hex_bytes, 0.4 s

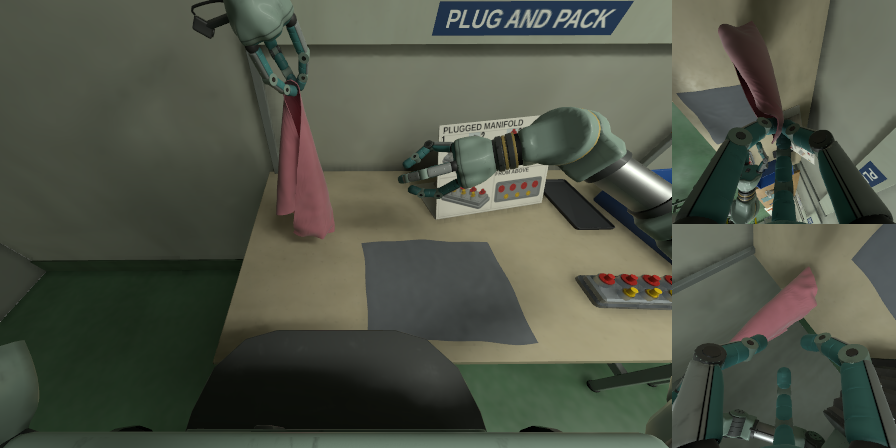R 154 304 402, -80 53 29, -5 42 -90, 44, tips 0 -30 146, 26 15 147, -26 15 146. L -77 147 472, 28 90 33, -47 -17 87, 0, tips 0 4 148, 8 -6 148, -7 -4 148. Base. Head 0 48. Camera 602, 0 75 67, 100 0 0

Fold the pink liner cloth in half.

800800800800800800AFF8008008008008008008008008007FB8077DD7FC7F8215E92800800800800800800800800800800800800800800
